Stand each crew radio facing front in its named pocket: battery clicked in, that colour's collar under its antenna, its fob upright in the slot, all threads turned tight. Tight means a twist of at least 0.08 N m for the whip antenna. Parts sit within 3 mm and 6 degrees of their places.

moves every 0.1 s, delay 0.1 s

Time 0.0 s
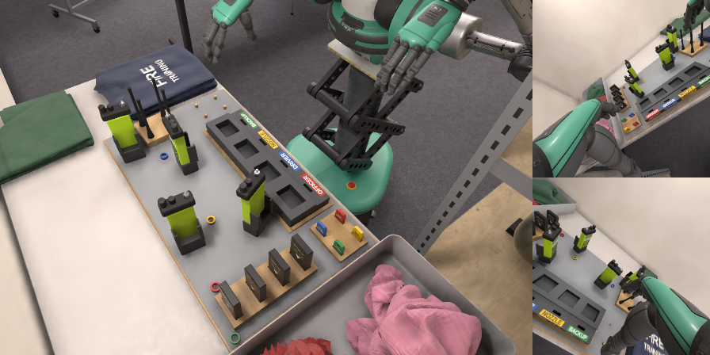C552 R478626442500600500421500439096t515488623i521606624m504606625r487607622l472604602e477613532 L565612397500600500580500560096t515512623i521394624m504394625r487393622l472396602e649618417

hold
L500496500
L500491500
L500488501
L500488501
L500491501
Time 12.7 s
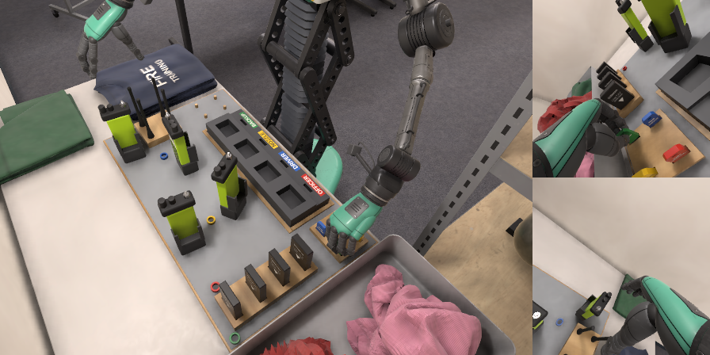C552 R409626426500600500419500442096t515488623i521606624m504606625r487607622l472604602e424568526 L537681342501599485585507552002t515461624i522444626m504445626r488451622l473449609e588609434

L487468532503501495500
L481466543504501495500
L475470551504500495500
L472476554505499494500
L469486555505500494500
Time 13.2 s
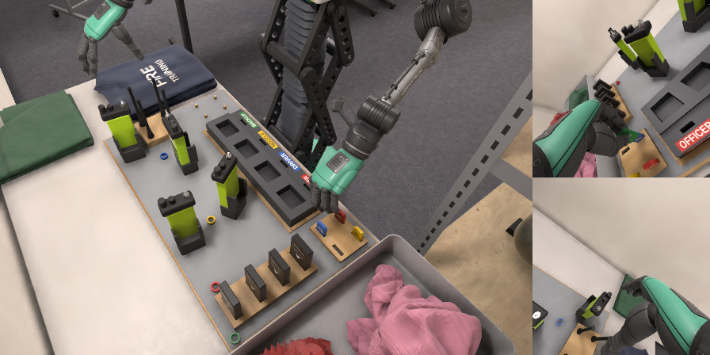C552 R409626426500600500419500442096t515488623i521606624m504606625r487607622l472604602e424568526 L527666364510599491585497552002t515461624i521444626m504445626r488451622l473449609e598607443

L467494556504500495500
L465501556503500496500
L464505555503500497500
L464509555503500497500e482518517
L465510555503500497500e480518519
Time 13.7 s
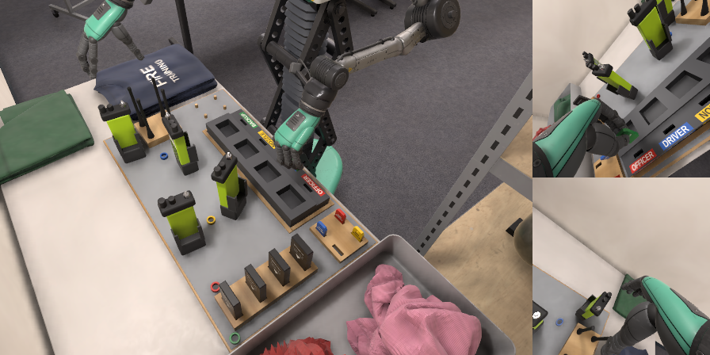C552 R409626426500600500419500442096t515488623i521606624m504606625r487607622l472604602e424568526 L509666393517598496584488552002t515461624i521444626m504445626r488451622l473449609e593613451

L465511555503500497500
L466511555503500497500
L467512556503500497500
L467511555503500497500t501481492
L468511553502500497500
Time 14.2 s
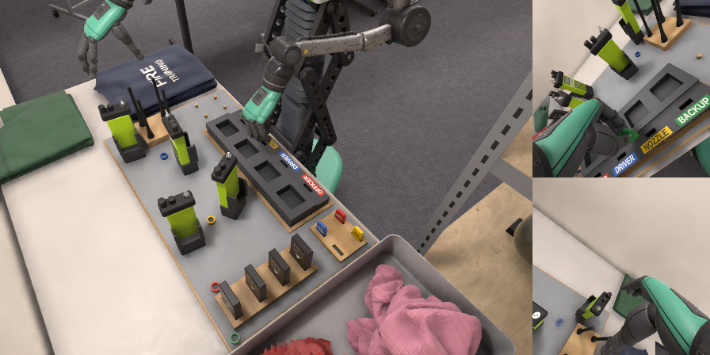C552 R409626426500600500419500442096t515488623i521606624m504606625r487607622l472604602e424568526 L491671421522597500583481552002t515461624i521444626m504445626r488451622l473449609e581621461

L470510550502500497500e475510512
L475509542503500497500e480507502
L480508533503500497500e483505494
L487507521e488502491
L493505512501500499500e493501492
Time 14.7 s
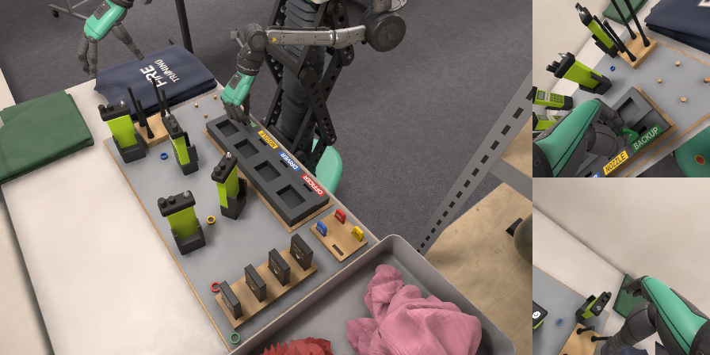C552 R409626426500600500419500442096t515488623i521606624m504606625r487607622l472604602e424568526 L478676441527596503582475551002t515461624i521444626m504445626r488451622l473449609e570625462

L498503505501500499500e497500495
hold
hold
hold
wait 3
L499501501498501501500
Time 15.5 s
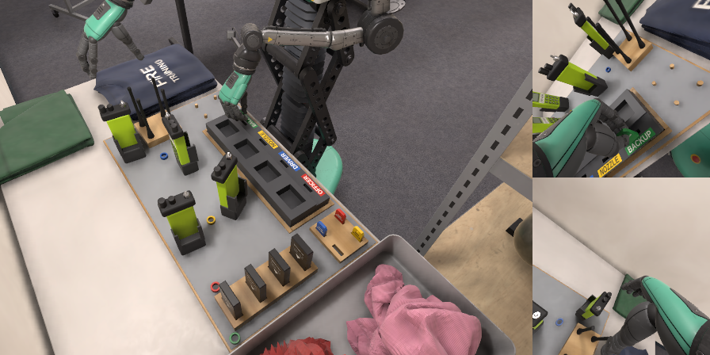C552 R409626426500600500419500442096t515488623i521606624m504606625r487607622l472604602e424568526 L478677442528596504582474551002t515461624i521444626m504445626r488451622l473449609e570625461

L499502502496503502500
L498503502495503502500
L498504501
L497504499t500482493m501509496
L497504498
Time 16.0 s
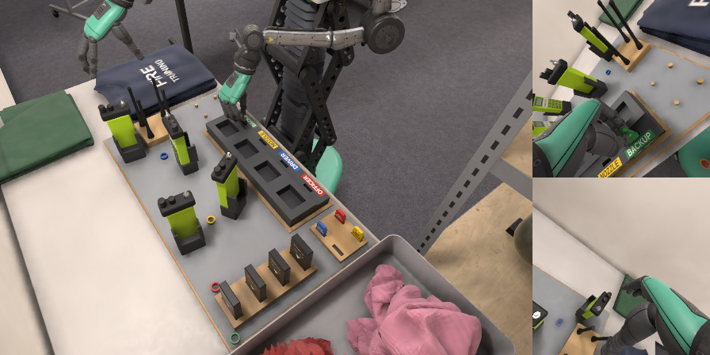C552 R409626426500600500419500442096t515488623i521606624m504606625r487607622l472604602e424568526 L477678442526596498584478549002t515461624i521445626m504445626r488451622l473449609e570625461

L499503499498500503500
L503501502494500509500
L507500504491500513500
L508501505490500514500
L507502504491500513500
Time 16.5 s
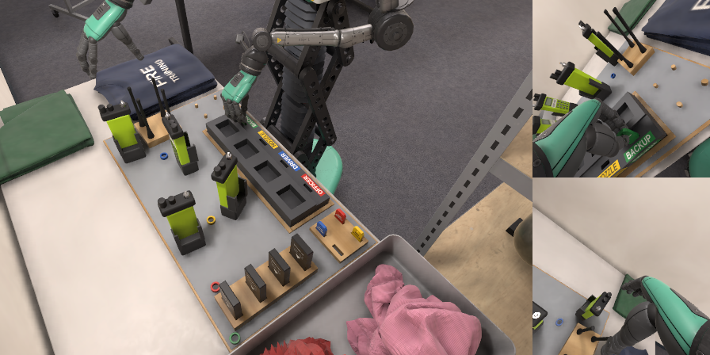C552 R409626426500600500419500442096t515488623i521606624m504606625r487607622l472604602e424568526 L478679443511599488586496551002t514461624i521445626m504445626r488451622l473449609e579622464

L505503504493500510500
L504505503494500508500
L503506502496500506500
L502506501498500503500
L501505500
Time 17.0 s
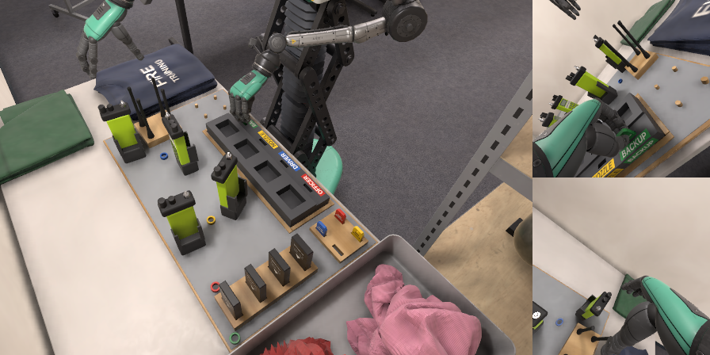C552 R409626426500600500419500442096t515488623i521606624m504606625r487607622l472604602e424568526 L479682444498598479585512550002t514461624i521445626m504445626r488451622l473449609e585620468

hold
hold
L500500500t501487496i500508497m500506497
L500499500t500496499i500502499m500502499
Lt500501500i500499500m500499500r500499500l500499500
L500499500i500499500m500498500r500498500l500498500
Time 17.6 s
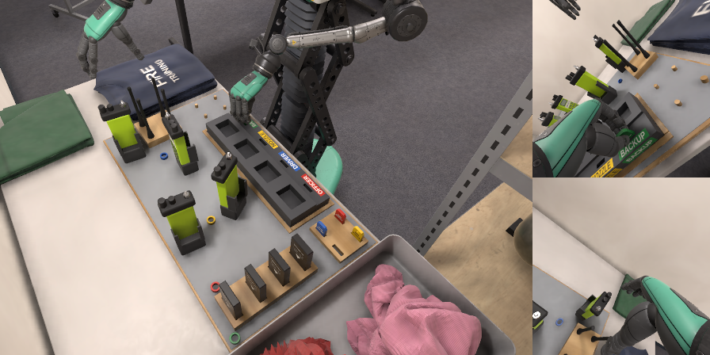C552 R409626426500600500419500442096t515488623i521606624m504606625r487607622l472604602e424568526 L479682444498598479585512550004t515463625i521444626m504445626r488451622l473449609e585620468

Lt500501500i500498500m500498500r500497500l500497500
L500498500t500502500i500498500m500498500r500497500l500497500
L500493500t500506500i500494500m500493500r500492500l499492500
L500486499t500502500i500499500m500498499r500492500l500494500
L502482496t500506500i500495500m500494499r500491500l500492500
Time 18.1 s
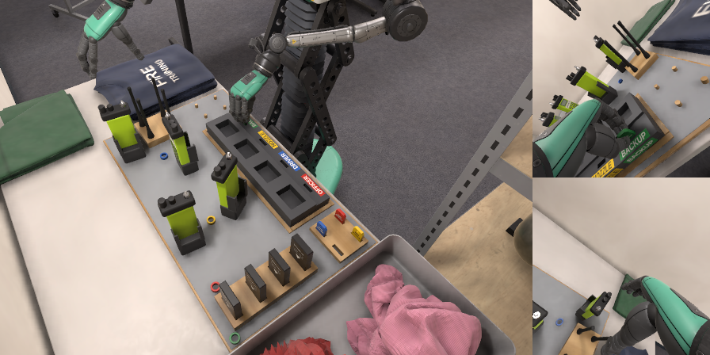C552 R409626426500600500419500442096t515488623i521606624m504606625r487607622l472604602e424568526 L479680444498598479585512550013t514467625i521439626m504439626r488445622l472442609e585619468

L506483490i500495500m500495499r500491500l500492500
L515488476499500499500r500493500l500492500
L523492463m500498500e520487472
L529494452
L533495446
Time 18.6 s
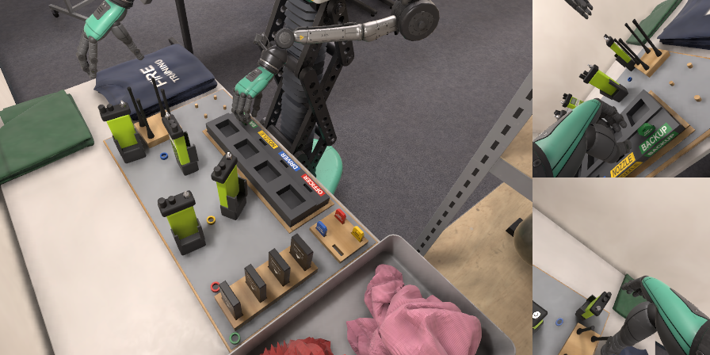C552 R409626427500600499419500442096t515488623i521606624m504606625r487607622l472604602e424568526 L486674433499598478586512550023t514472625i521434626m504434625r488434622l473432609e594614457

L535495444
L535496445499500499500
L537497447e522464468
L539498448
L540499449499500499500
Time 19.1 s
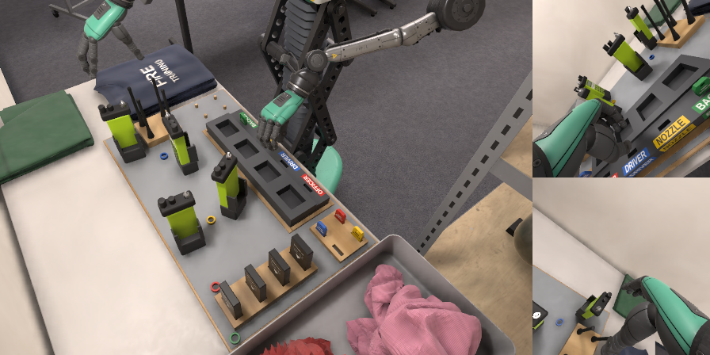C552 R409626426500600499419500442096t515488623i521606624m504606625r487607622l472604602e424568526 L506672405500598478586511551023t514472625i521434626m504434625r488434622l473432609e607596441

L541502449
L542504449499499498500
L541505449499499498500
L539506448
L538507448499500499500
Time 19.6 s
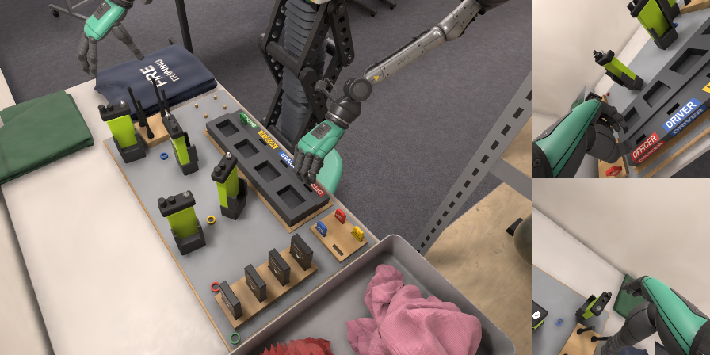C552 R409626426500600500419500442096t515488623i521606624m504606625r487607622l472604602e424568526 L528674378503597477585510551023t514472625i521434626m504434625r488434622l473432609e611580431

L536508449499499498500
L534508452499499498500
L528507459
L522506468499500499500
L514505479
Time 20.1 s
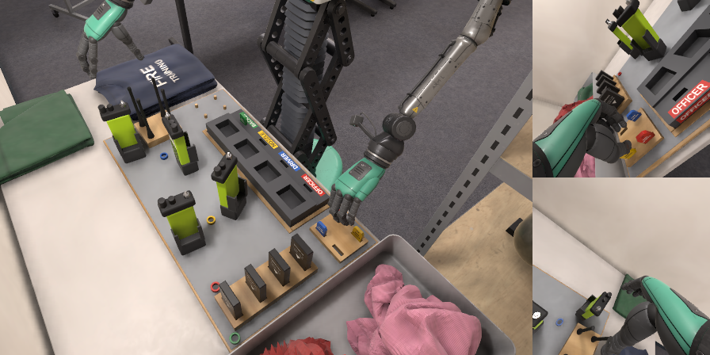C552 R409626426500600500419500442096t515488623i521606624m504606625r487607622l472604602e424568526 L546678354505597476585509551023t514472625i521434626m504434625r488434622l473432609e605573419

L509505488499499499500
L504503495
hold
hold
hold
hold
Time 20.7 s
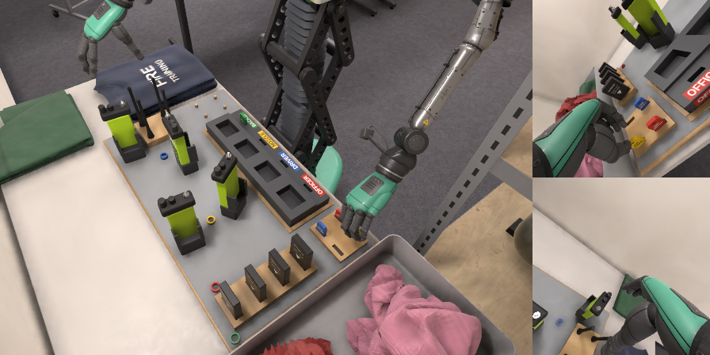C552 R409626426500600500419500442096t515488623i521606624m504606625r487607622l472604602e424568526 L549680350506597475585508552023t514472625i521434626m504434625r488434622l473432609e604574418

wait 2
L503502501500501499500
L505506501t501496500i500504500m500503500r500503500l500503500
L505511500500501500500t501494500i500506500m500505500r500505500l500505500
L504514500t500494500i500506500m500505500r500505500l500505500
L503512500t500495500i500507500m500505500r500505500l500505500
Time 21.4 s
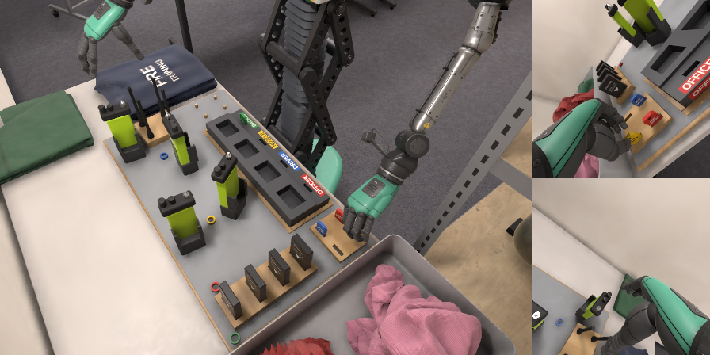C552 R409626426500600500419500442096t515488623i521606624m504606625r487607622l472604602e424568526 L551684350506597475586508551013t515467625i521439626m504438625r488438622l472436609e603576418

L501508501t500495500i500507500m500505500r500505500l500505500
L500504500t500495500i500507500m500505500r500505500l500505500
Lm500505500r500505500l500505500
L500501500t500500499i500502499m500505500r500506500l500505500
Lt500497499i500503499r500506500l500505500
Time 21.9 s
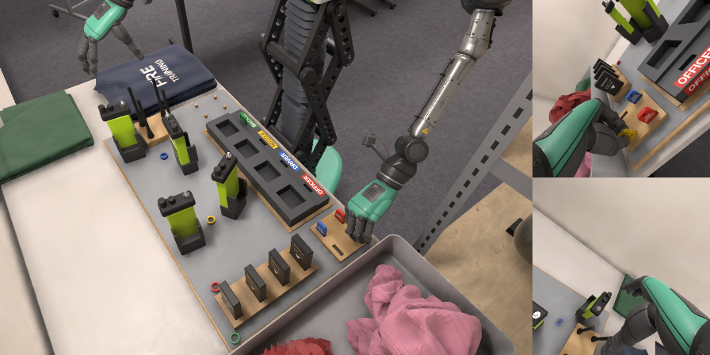C552 R409626427500600500419500442096t515488623i521606624m504606625r487607622l472604602e424568526 L551686350506597475586508551005t515464625i521445627m504445626r487446622l472444609e602578418

Lt501488497i499508498m500501499r500507500l500507500
Lt502480494i499511497m500502498
Lt503475491i499514495m500505497
L501499500t503477491i499515494
L500494500
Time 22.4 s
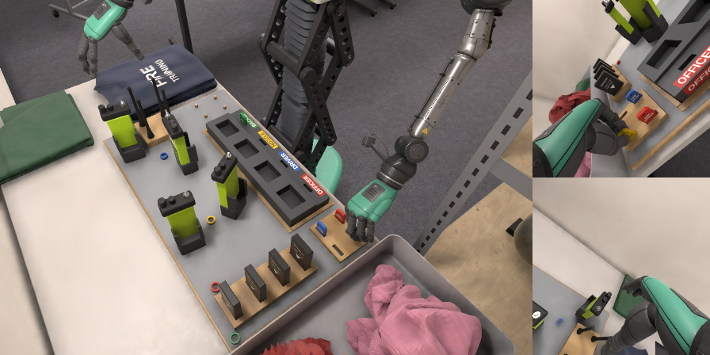C552 R409626427500600500419500442096t515488623i521606624m504606625r487607622l472604602e424568526 L551686350506597475586508551002t515461625i522445627m504444626r487453622l472451609e602578418

L499486500t502479491m501507496
L495476504501500497500
L490470510503500495500
L484474516504500495500e505479498
L482483519503500496500e509498509
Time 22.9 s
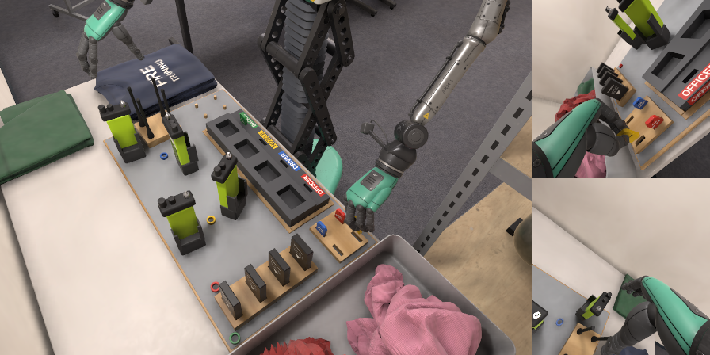C552 R409626426500600500419500442096t515488623i521606624m504606625r487607622l472604602e424568526 L548675353511597478586502551002t514461625i522446627m504444626r487453622l472451609e605568417

L483489520503500497500e511510515
L483490520503500497500e509512514
L480489524503500496500e508517516
L472488534503500494500e507530523
L463489545504500494500e501540525
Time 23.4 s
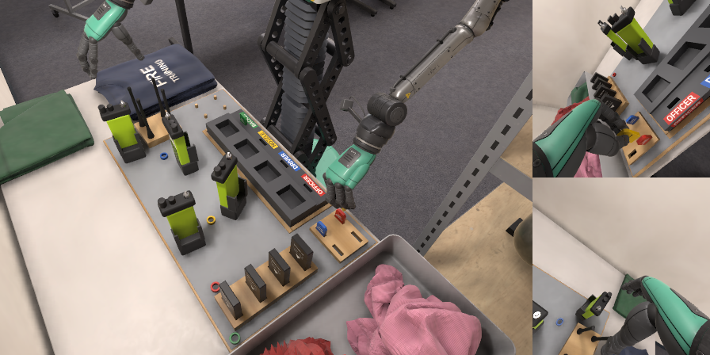C552 R409626426500600500419500442096t515488623i521606624m504606625r487607622l472604602e424568526 L537670366518597483586493551002t514461624i522446627m504444626r487453622l472451609e609576426

L458492552505500494500t504479492i498515494e493536515
L458497553505500494500
L460503553504499495500
L461508553503499496500
L461511553502500497500
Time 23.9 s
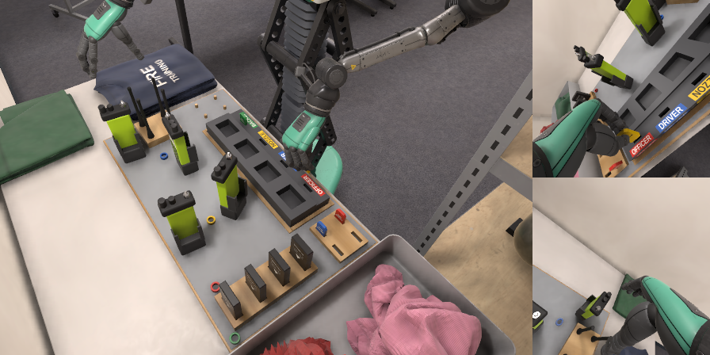C552 R409626426500600500419500442096t515488623i521606624m504606625r487607622l472604602e424568526 L515669393527596490584481551002t515461625i521445627m504444625r487453622l472451609e602593429

L462512552502500498500
L463512550502500498500
L465512546502500498500
L470512538502500498500
L477510529502500498500
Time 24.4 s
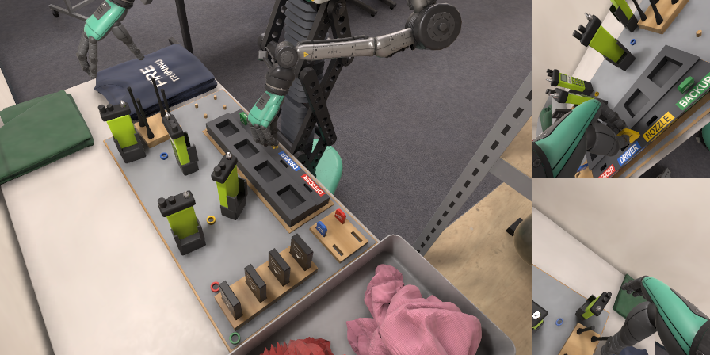C552 R409626427500600500419500442096t515488623i521606624m504606625r487607622l472604602e424568526 L496675417531595493583476550002t515461625i521445627m504444625r487453622l472451609e587611436

L485508519502500498500
L492505511502500498500
L497502504
hold
hold
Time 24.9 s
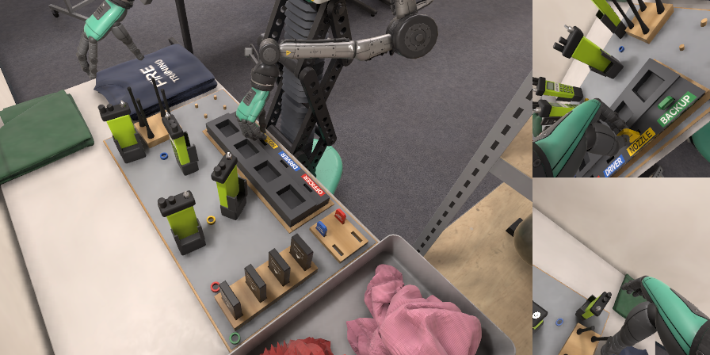C552 R409626426500600500419500442096t515488623i521606624m504606625r487607622l472604602e424568526 L492677422534594495583473549002t515461625i521445627m504444625r487453622l472451609e581615439

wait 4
L501500500499498501500
L502501499498495502500
L501502498498493503500
L500503498499495502500
L498504499
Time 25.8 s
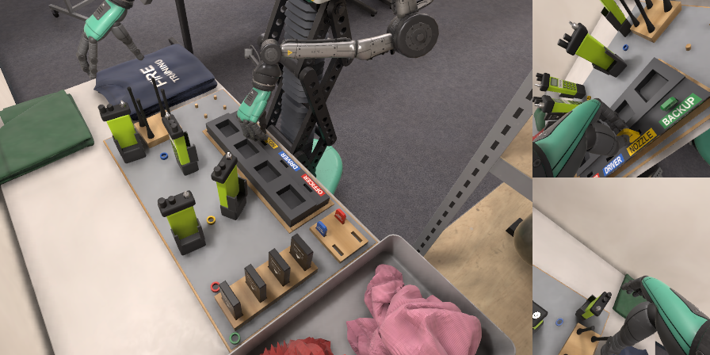C552 R409626426500600500419500442096t515488623i521606624m504606625r487607622l472604602e424568526 L492678422531595495580477556002t515461625i521445627m504444625r487453622l472451609e582616441

L497504498
L498504499498500502500
L503503501495500507500
L506501504491500512500
L508500504490500514500
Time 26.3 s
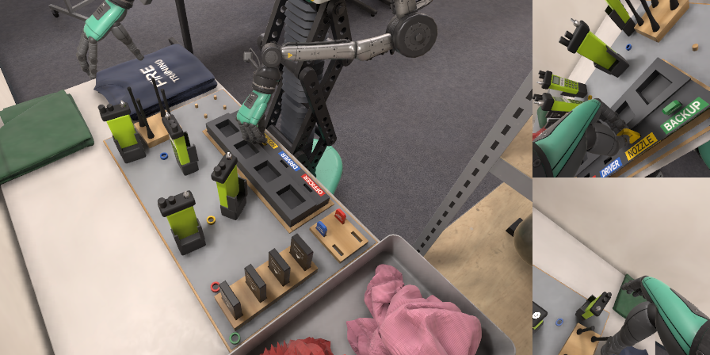C552 R409626426500600500419500442096t515488623i521606624m504606625r487607622l472604602e424568526 L492680421525596491581484557002t515462625i521446627m504444625r487453622l472451609e586615443

L507501505491500513500
L506503504492500511500
L504504503493500509500
L504505502495500507500
L502505501
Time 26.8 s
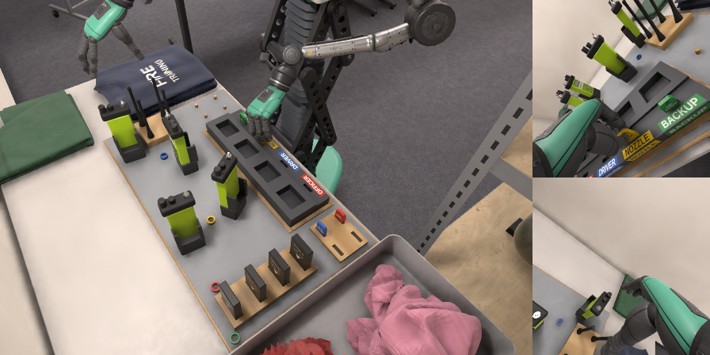C552 R409626426500600500419500442096t515488623i521606624m504606625r487607622l472604602e424568526 L494681423506597477581509558002t515462625i521446627m504444625r487453622l472451609e594612450

L501506500
hold
hold
L501500500t503482494i499513495m500506497
L500499500t501492498i499506498m500503499
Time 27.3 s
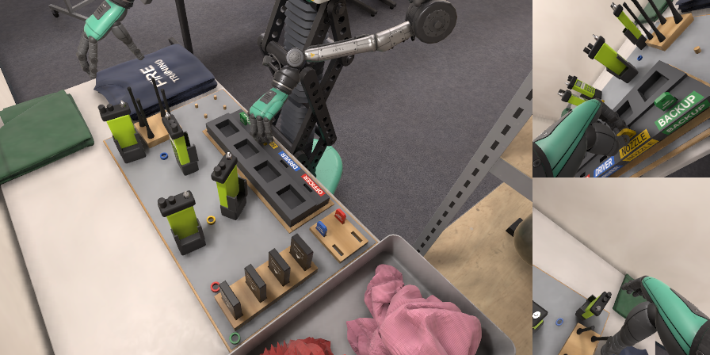C552 R409626427500600500419500442096t515488623i521606624m504606625r487607622l472604602e424568526 L494682424504597475581512558002t515462625i521446627m504444625r487453622l472451609e594612451

Lt500501500i500499500m500499500
Lr500499500l500499500
Lt500501500i500498500m500498500r500497500l500497500
L500499500t500502500i500498500m500498500r500496500l500496500
L500493500t500504500i500495500m500496500r500494500l500495500
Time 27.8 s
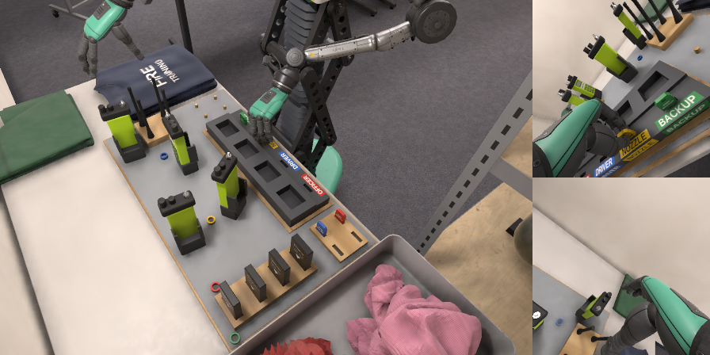C552 R409626426500600500419500442096t515488623i521606624m504606625r487607622l472604602e424568526 L494682424504597475581511558007t515464625i522443627m504442626r487451622l472449609e594612451

L501486499t500501499i500497499m500499499l500495500
L503482495t500505500i499494499m500494500r500492499l500491500
L506483489t500506500i499493499m500493500r500487500l500489500
L512487474501501501500m500495500r500490500
L519492459i500498500r500493500l500493500
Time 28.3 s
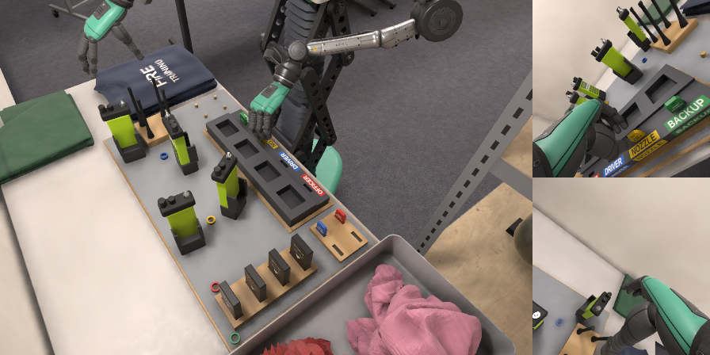C552 R409626426500600500419500442096t515488623i521606624m504606625r487607622l472604602e424568526 L496675420504597476581511558021t515470625i521435626m504435625r487438621l472437609e598608446

L525496447502501500500e516466464
L528497441502501500500e514461461
L528497438502502501500
L527498439503503501500
L526501439503503500500
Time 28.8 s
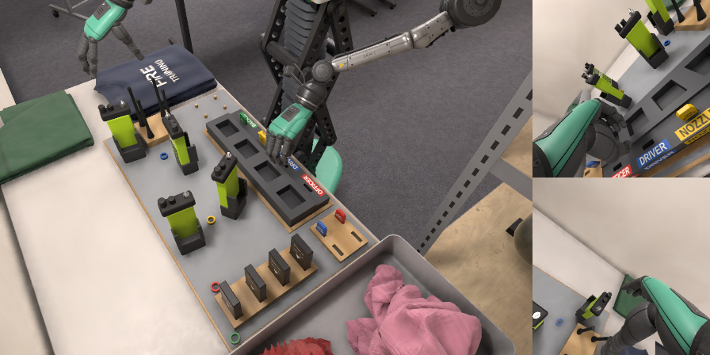C552 R409626426500600500419500442096t515488623i521606624m504606625r487607622l472604602e424568526 L510674392502598479582510556023t515472625i521434626m504434625r487434621l472432609e605588428

L527504440503503500500
L527508442
L526509446501501500500
L523509454
L519507464501500500500
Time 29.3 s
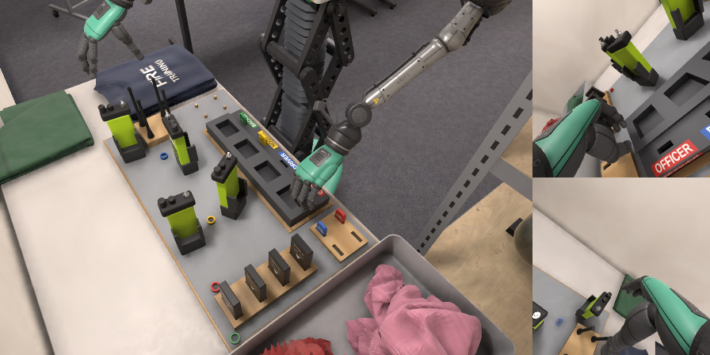C552 R409626426500600500419500442096t515488623i521606624m504606625r487607622l472604602e424568526 L525677362501599483584508553023t515472625i521434626m504434625r487434621l472432609e599575414

L513507477
L508505486500500500500
L504503495
L501501498
hold
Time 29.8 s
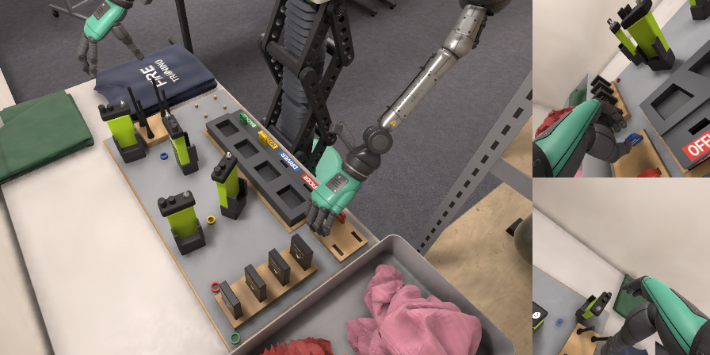C552 R409626426500600500419500442096t515488623i521606624m504606625r487607622l472604602e424568526 L530680353501599484584508553023t515472625i521434626m504434625r487434621l472432609e596574411

hold
hold
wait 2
L500499501
hold
R500499500e499503500 Le501499499
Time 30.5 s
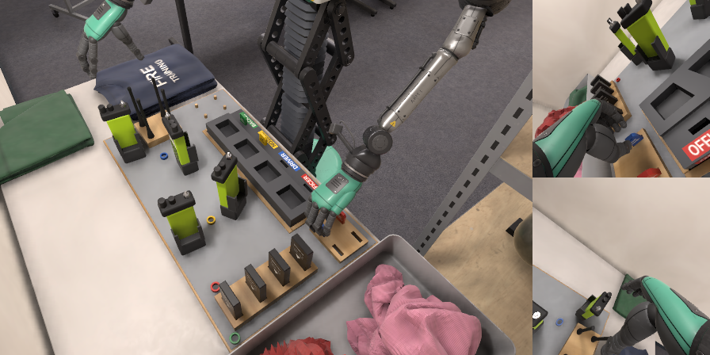C552 R409626426500600500419500442096t515488623i521606624m504606625r487607622l472604602e424568526 L530680353501599484584508553023t515472625i521434626m504434625r487434621l472432609e596574411

Re499505501 Le502500498
Re498507501 Le502501498
Re498507501 Le502500498
Re498507501 L499499500e502500498
Re498507500 Le502500498
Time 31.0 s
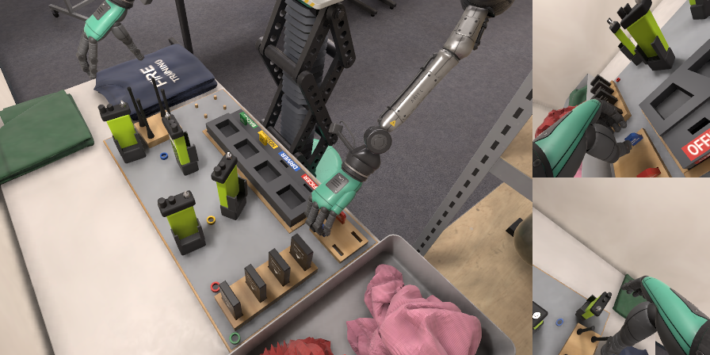C552 R409626426500600500419500442096t515488623i521606624m504606625r487607622l472604602e423571527 L530680353501599484584508553023t515472625i521434626m504434625r487434621l472432609e597574410

Re498506500 L499499501500501500500e502500499
Re499506500 Le501501499
R500499500e499504500 L500500500e501501499
L500500500e501500500
Le500501500
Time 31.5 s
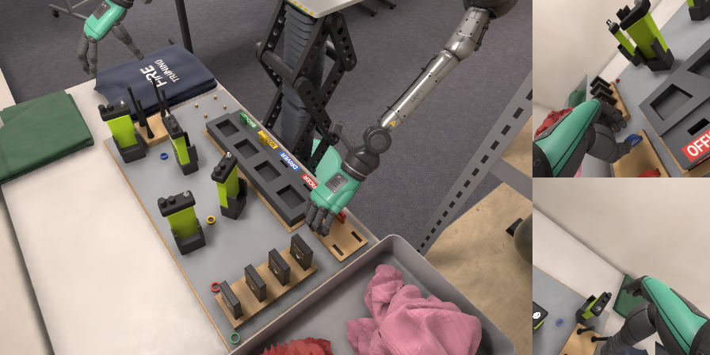C552 R409626426500600499419500442096t515488623i521606624m504606625r487607622l472604602e422574527 L530680353501599484585508553023t515472625i521434626m504434625r487434621l472432609e597575410

hold
hold
hold
hold
R500501500
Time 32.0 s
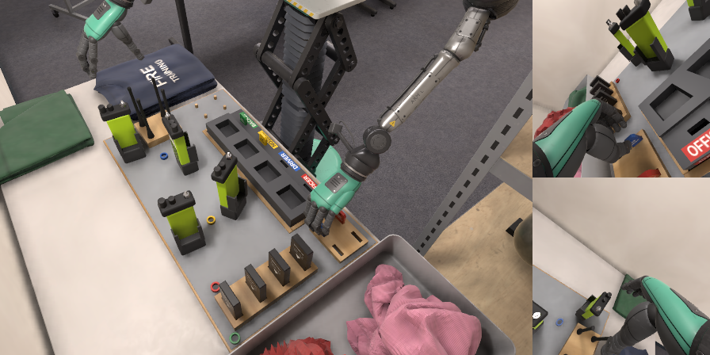C552 R409626426500600500419500442096t515488623i521606624m504606625r487607622l472604602e422574527 L530680353501599484585508553023t515472625i521434626m504434625r487434621l472432609e597575410

hold
Re501499500 L501500500e499500500
Re501496500 Le498499500
Re502493500 Le498498501
Re502494500 Le498500501
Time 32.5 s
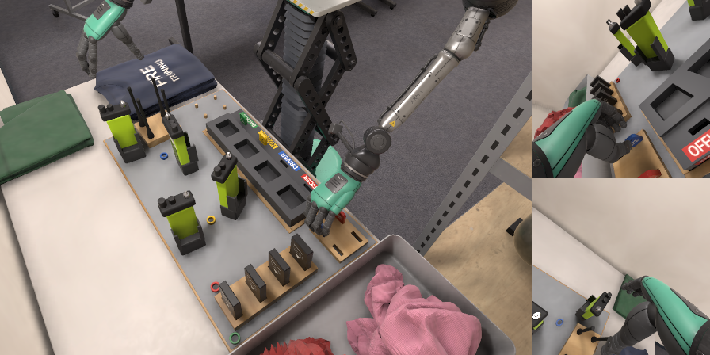C552 R409626426500600500419500442096t515488623i521606624m504606625r487607622l472604602e423573527 L530680353501599484585508553023t515472625i521434626m504434625r487434621l472432609e597574410

Re502493500 L500500500e498499502
Re502493500 L501501500e498500502
Re502492500 Le498499502
hold
R500501501e501496500 L501500500e499500502
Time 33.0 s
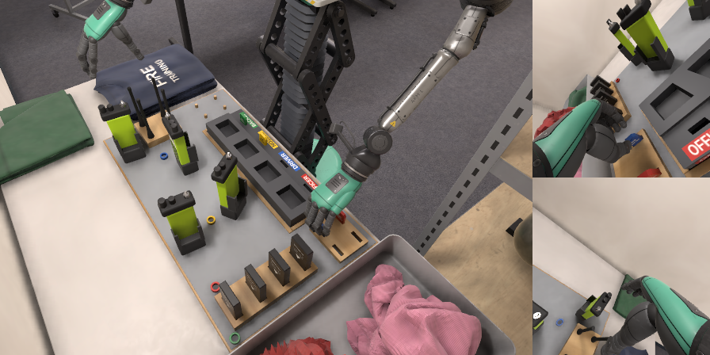C552 R409626426500600499419500442096t515488623i521606624m504606625r487607622l472604602e424569526 L530680353501599484585508552023t515472625i521434626m504434625r487434621l472432609e596574410

Re501497500 L501501501500499500500e499500501
Le499497500
L500500500
hold
hold
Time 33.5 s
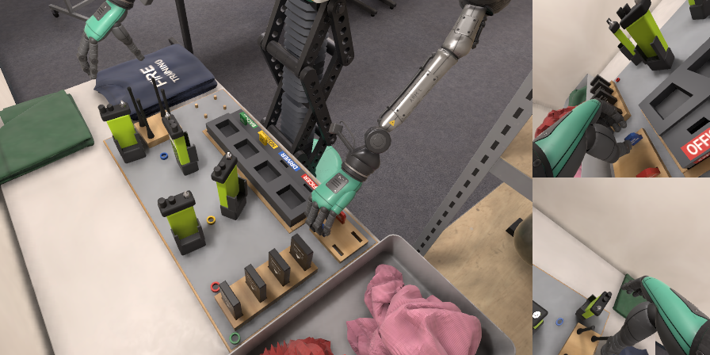C552 R409627426500600500419500442096t515488623i521606624m504606625r487607622l472604602e424568526 L530680353501599484584508553023t515472625i521434626m504434625r487434621l472432609e595573410

hold
L502494495
L504488490
R500499500 L505481487
L506477487500501500500
